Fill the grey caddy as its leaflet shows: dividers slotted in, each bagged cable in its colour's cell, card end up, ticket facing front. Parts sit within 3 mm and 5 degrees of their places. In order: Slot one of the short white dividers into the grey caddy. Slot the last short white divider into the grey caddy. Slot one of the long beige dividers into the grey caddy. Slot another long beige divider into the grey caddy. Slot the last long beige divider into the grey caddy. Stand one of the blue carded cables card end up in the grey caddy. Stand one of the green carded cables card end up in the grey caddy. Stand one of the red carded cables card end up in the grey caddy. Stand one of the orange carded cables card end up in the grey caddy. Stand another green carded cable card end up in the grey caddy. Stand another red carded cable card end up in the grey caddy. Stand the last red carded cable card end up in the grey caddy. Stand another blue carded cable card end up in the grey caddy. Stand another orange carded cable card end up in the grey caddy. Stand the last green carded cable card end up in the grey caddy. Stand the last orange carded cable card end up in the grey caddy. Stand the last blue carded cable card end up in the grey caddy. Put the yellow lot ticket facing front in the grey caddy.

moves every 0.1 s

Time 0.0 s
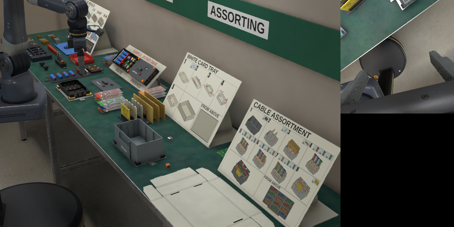C525 R413665705500600499521499402110e344589751

hold
R500497500
R500490500e500491500
R500482500e500482500
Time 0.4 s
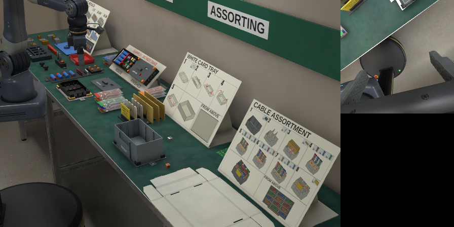C525 R413663705500600499521499402110e344588751

R499476500e500478500
R499475500e499479500
R500478500e500480500
R500481500e500480500
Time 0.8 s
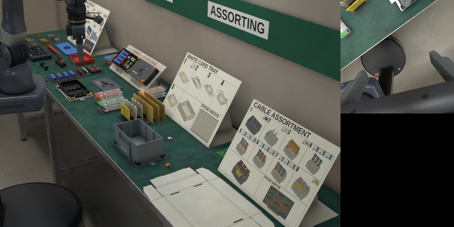C525 R413652704500600499521499402110e344579751

R500485500e501480500
R499492500e501486499
hold
hold
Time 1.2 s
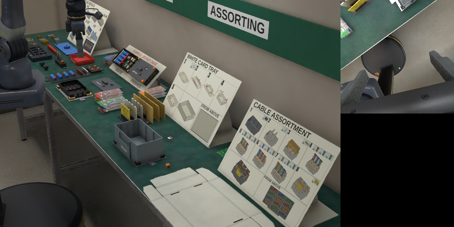C525 R413649704500600499521499402110e344573751

hold
hold
hold
B505495508
B515485523
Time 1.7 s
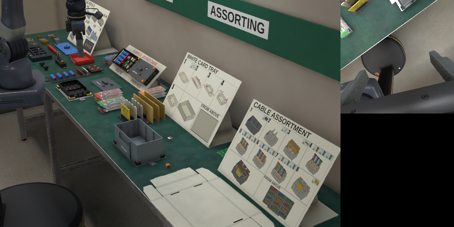C525 R413649705500600499521499402110e345573751

B527475539
B536468552
R503501500 B541464560
B542464561
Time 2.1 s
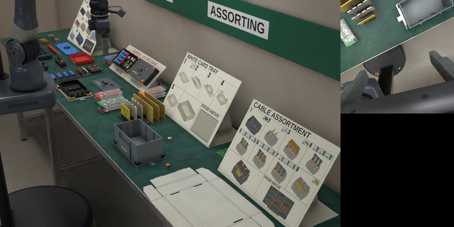C525 R438649711500600499535499407110e363573746

B538466556
B532471547
B522480532
B510491516
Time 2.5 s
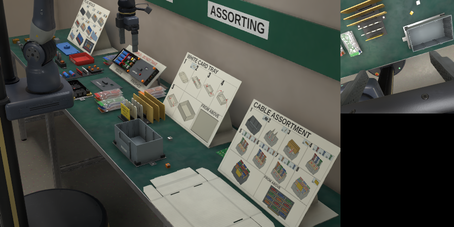C525 R461649720500600499548499412110e381573745

hold
hold
hold
hold
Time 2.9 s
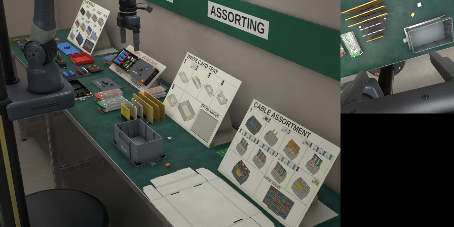C525 R460649721500600499549499413110e381573745

hold
hold
R499501502500497500460
R498505506500494500460
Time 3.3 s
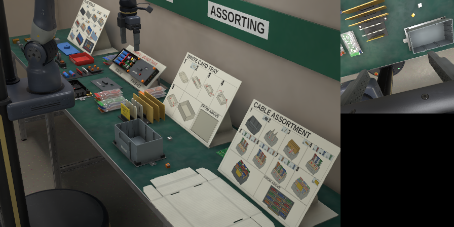C525 R460649721500600499551499414101e381573745

R497515512500490500460
R496525517500486500460
R495530519500483500460
R495531519500482500460
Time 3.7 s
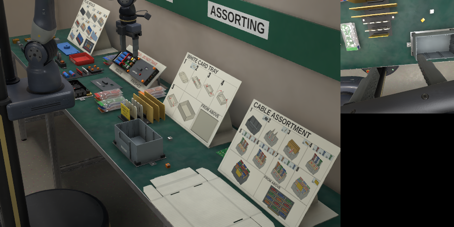C525 R459661729500600499569499428065e381573746

R495531518500482500460
R496530517500482499460
R496529516500482499465
R496528515500483500500
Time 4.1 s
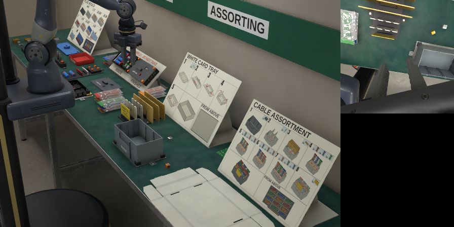C525 R457674736501600499586499449029e384573747

R497527514500483500500
R497526513500482500500
R497525512500482500500
R498525511500482500500
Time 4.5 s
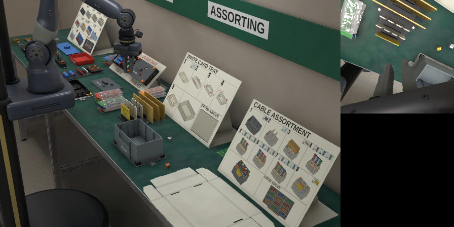C525 R457686742501600499597499474016e389575748

R499524510500483500500
R498524509500483500500
R499523507501482500500
R499523506501482500500
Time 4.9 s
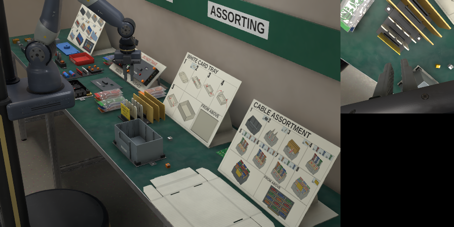C525 R456697746500600499600500501016e396577749

R500523505500482500500
R500523505500483500500
R500524504501483500500
R500524504501483500500
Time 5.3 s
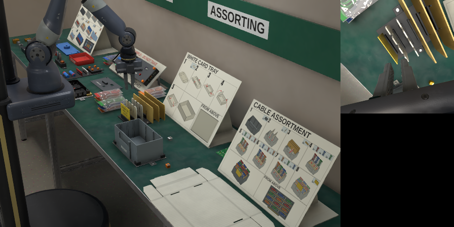C525 R456707748500600500596500528016e404581749

R500525504500483500500
R500525505500484499500
R499521504500487499500
R499514502500491500500
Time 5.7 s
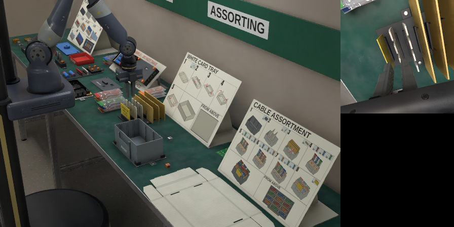C525 R457717750500600500588500548016e412586750

R499507501
hold
hold
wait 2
R501507500
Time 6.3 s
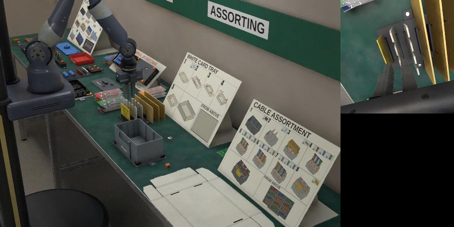C525 R456718750500600500587500550016e414587750

R501514502
R501517502
R501516501500499500500
R500515500
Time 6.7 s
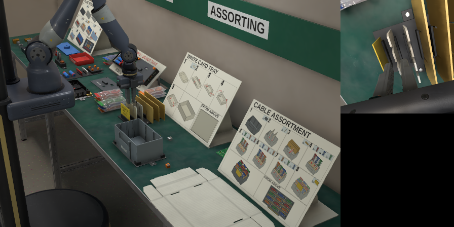C525 R457725751500600500587500550016e420591751

R500513500
hold
R500501500
hold
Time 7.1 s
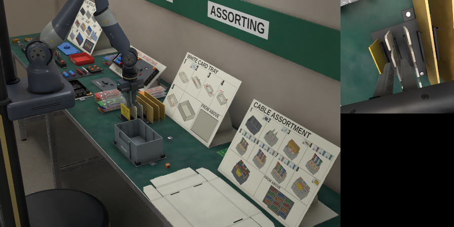C525 R457729751500600500586500550016e422593751

R499500500
R499500500500500500484
hold
hold
hold
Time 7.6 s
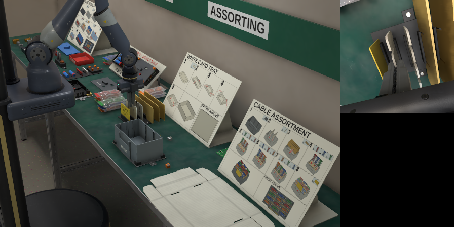C525 R457729751500600500586500550003e422593751

hold
hold
R500488499
R500475498500502500500
R501467494500508500500
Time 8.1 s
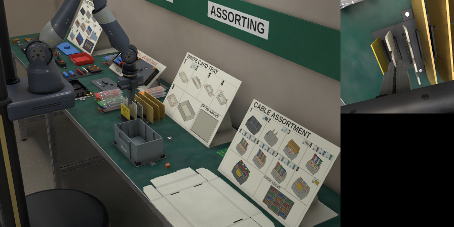C525 R457726751500600500587500550002e418590751

R503466488500513500500
R506466482501517500500
R506469478501518500500
R506472476500518500500
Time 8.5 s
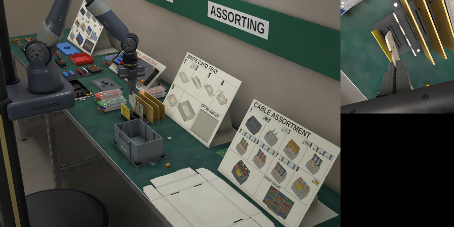C525 R459709743501600501596499527002e408583747

R506475477500518500500
R505477476500518500500
R505479476500518500500
R504481476500518500500
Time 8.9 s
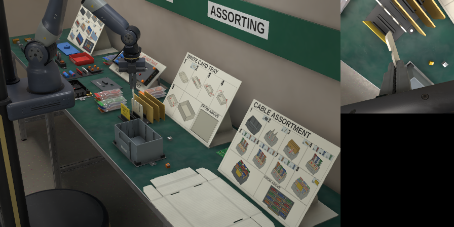C525 R462699733501600501600499500002e402580743

R503483475500518500500
R503485474500518500500
R502487474500518500500
R501490474500519500500
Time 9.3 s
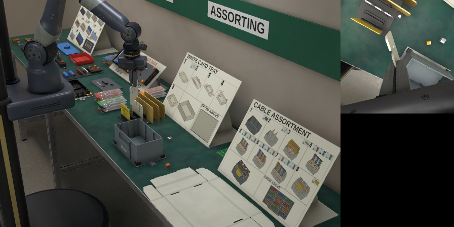C525 R463692722501600501596499473002e400579739

R500493473500519500500
R500497473500518501500
R500500473500518501500
R501502471499518500500
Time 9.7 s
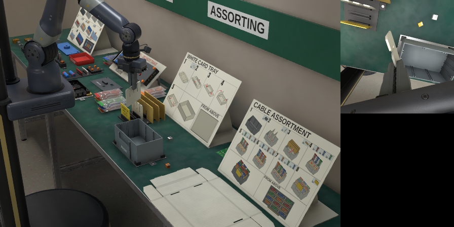C525 R463691710501600501585500447002e400580735

R501505470499518500500
R501509470500518501500
R501512470500518501500
R502517471499518500500
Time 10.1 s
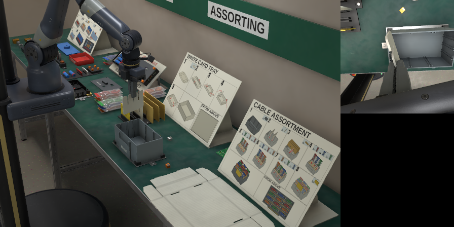C525 R463694696500600501567501426002e404584728

R503520474499517500500
R502521483499513500500
R501519492499508500500
R500512497500504500500
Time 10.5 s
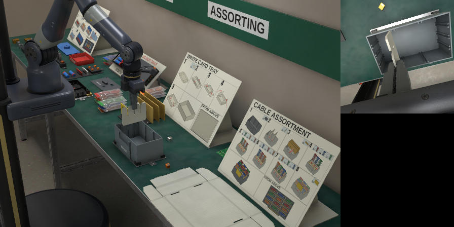C525 R464703688500600500551500414002e410589722

hold
hold
R499499501
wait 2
R499499501
hold
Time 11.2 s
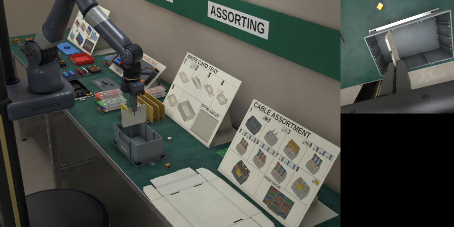C525 R464704688500600500550500413002e410590721

hold
hold
R499505500499500500500
R498510499
R498513499
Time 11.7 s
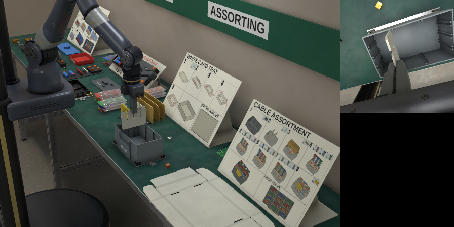C525 R464707688500600500550499413002e411590721

R498513499
R499515500
R500518500
R500524500
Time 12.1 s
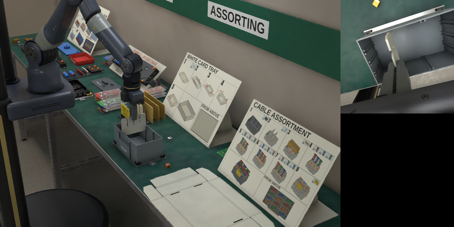C525 R464715687500600500550500413002e414594719

R500528500
R499527500
R499522501
R499517501
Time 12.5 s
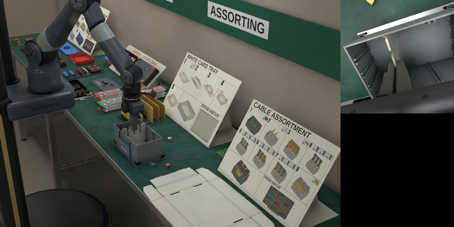C525 R463726688500600500550500413002e419600715

R500510500
R500504500
hold
hold
hold
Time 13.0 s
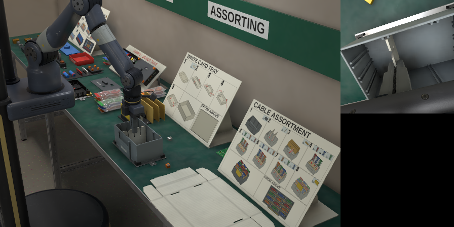C525 R464728687500600500550499413002e421601714

R499500500500500500514
hold
hold
R500499501
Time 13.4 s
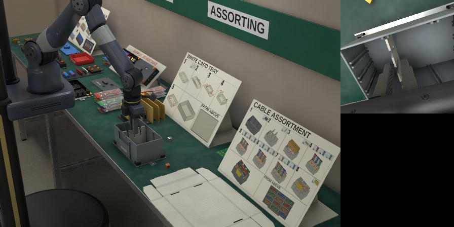C525 R463728687500600500550499413016e421602714

hold
hold
R499494500
R499484500
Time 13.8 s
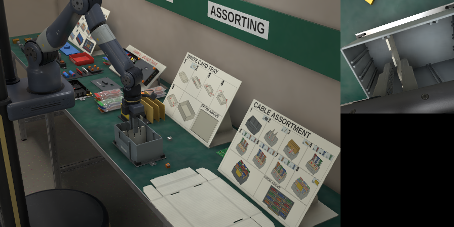C525 R463727687500600500550500413016e420601715

R499480503500498500500
R499484507500495500500
R498488515500490500500
R498488524499485500500
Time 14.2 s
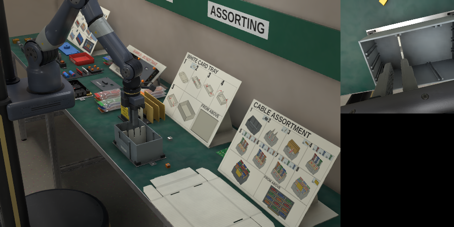C525 R463720692500600499559499419016e417596718

R498486529499482499500
R498486531500481499500
R498487530500481499500
R498488529500481500500
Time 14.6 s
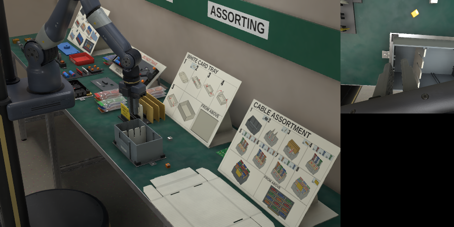C525 R463714705502600499580497440016e414590727

R498489528499481500500
R499491528499481500500
R499493527500481500500
R500496526500481500500
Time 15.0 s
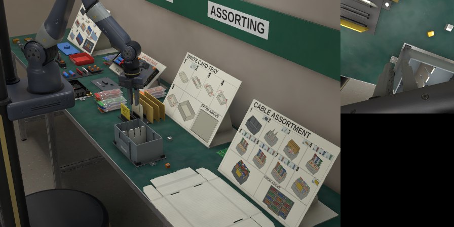C525 R463711717502600498594497465016e411586734

R500499526500481500500
R500501526500481500500
R500503526500481500500
R500505525500482501500
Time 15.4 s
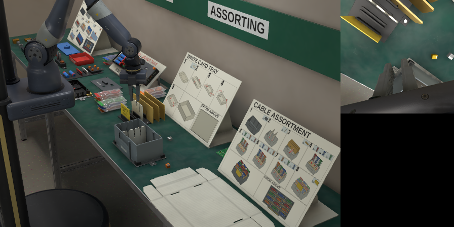C525 R463712729502600498600497494016e411586740

R500508526501482501500
R500510526501481501500
R500511527501481501500
R500512528501481501500
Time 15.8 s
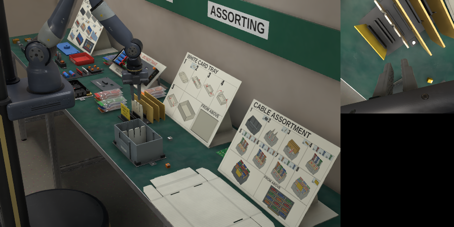C525 R464716741501600499597499522016e415587745

R499514530500481500500
R499516530500482500500
R499515526501485501500
R499512519501488500500
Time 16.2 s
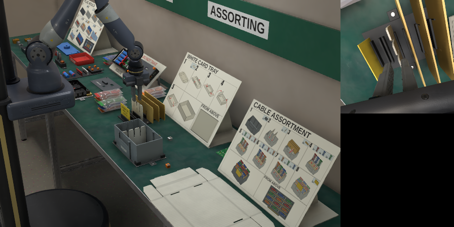C525 R464723753500600500589500546016e420591752

R499512511501493500500
R499516504
R500515500
hold
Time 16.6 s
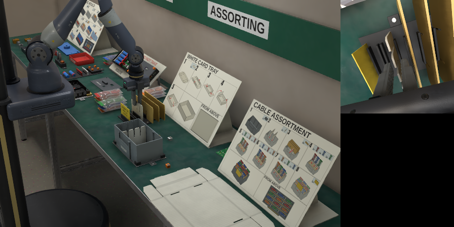C525 R464729755500600500587500550016e424595753

R500501499500500499500
hold
hold
R499499500500500500484
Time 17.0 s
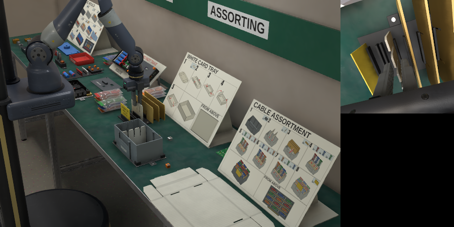C525 R464729755500600500587499550016e425595753

hold
hold
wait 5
R500500499
hold
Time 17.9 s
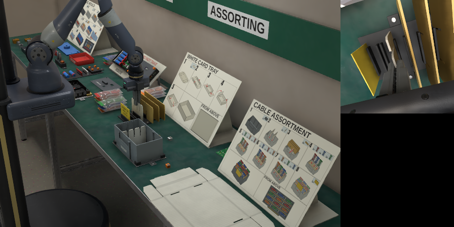C525 R464729755500600500587500550002e425595753

hold
hold
R499489500
R499478498
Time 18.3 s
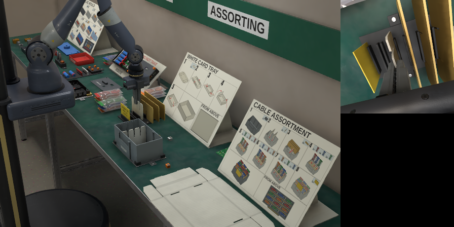C525 R464726755500600500587500550002e423594753

R500478492500504500500
R501482484500509500500
R503480474500514500500
R504475466501517500500
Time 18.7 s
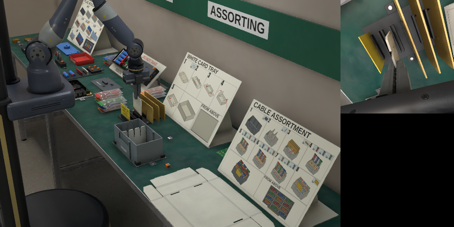C525 R464717746501600500593499536002e417589749

R504474464501518500500
R503475464500519500500
R502477467500519501500
R503478468500519501500
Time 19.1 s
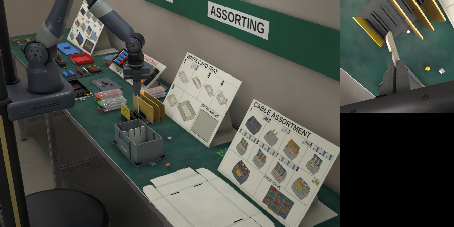C525 R466706731500600502600499508002e410585742

R503480468500519500500
R502481468500519500500
R502482469500519500500
R502484469500519500500
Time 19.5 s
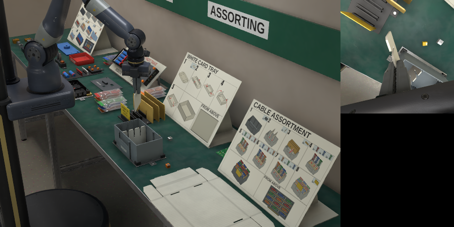C525 R467698717501600502598499478002e406583736

R502487469500518501500
R502488468500518501500
R503491467500519501500
R504494466499519500500
